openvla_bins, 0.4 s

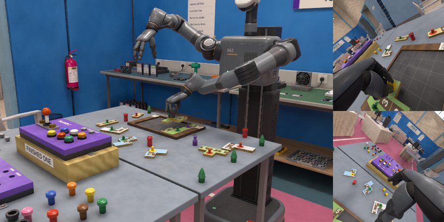R -99 -268 1537, 0 97 25, -64 19 -74, 96, tips 17 -13 122, 29 106 123, 6 107 125, -13 40 67. L 29 23 1668, -8 97 22, 95 1 31, 0, tips 15 -39 123, 24 -58 126, 6 -47 121, -14 -43 56. Base. Camera 511, 0 -97 -25

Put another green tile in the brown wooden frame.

128 128 128 128 128 128 255 128 128 128 128 128 128 128 128 128 128 128 128 127 135 131 128 127 128 0 128 129 128 128 128 128 128 128 128 128 128 128 128 128 128
